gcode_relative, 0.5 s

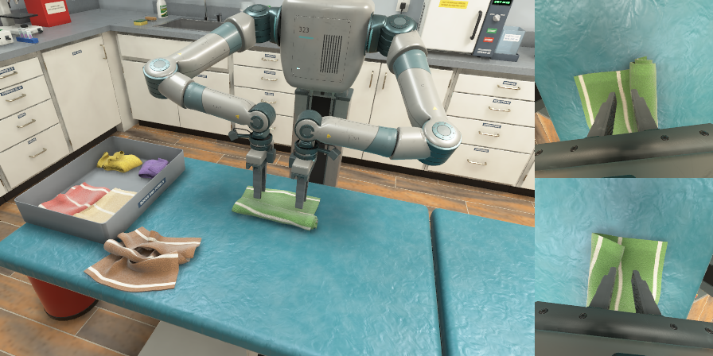R 489 -86 55, 1 0 -100, -100 0 -1, 31. L 496 54 56, 1 0 -100, 100 -1 1, 30. Base. Camera 1355 207 724, -79 -24 -56, -31 95 3

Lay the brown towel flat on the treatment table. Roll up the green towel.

T1 G91 G1 X52.1 Y0.1 Z-6.7 A0.0 B11.3 C0.0 S31.0
T2 G91 G1 X49.0 Y-0.5 Z-6.5 A0.0 B11.4 C0.0 S32.7
